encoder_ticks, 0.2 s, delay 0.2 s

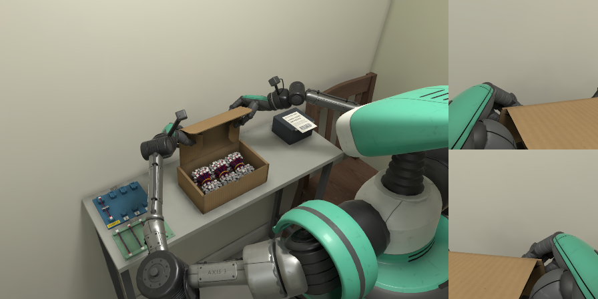R joints 75 40 -63 93 70 -42 65, 625 -9 1009, 1 77 -64, 100 0 2, 24, tips 15 29 124, 21 67 125, 4 70 125, -13 65 122, -27 67 110. L joints 62 53 -45 93 88 -48 41, 619 154 1007, 1 -76 -65, -100 0 -2, 14, tips 15 -37 122, 21 -65 124, 4 -68 124, -12 -67 122, -27 -69 109. Torso joints 226. Base. Camera -170 584 1731, 62 -44 -65, -56 -83 2
2906,2500,1328,3106,2847,1571,2792,24,15,29,124,21,67,125,4,70,125,-13,65,122,-27,67,110,2756,2654,1536,3108,3053,1506,2513,14,15,-37,122,21,-65,124,4,-68,124,-12,-67,122,-27,-69,109,226,0,0,2048

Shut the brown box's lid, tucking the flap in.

2906,2500,1328,3106,2846,1572,2793,40,15,17,124,21,72,125,4,72,125,-13,73,122,-27,74,109,2756,2653,1535,3107,3052,1506,2514,20,14,-32,123,21,-65,125,4,-67,124,-12,-65,122,-27,-65,109,226,0,0,2048
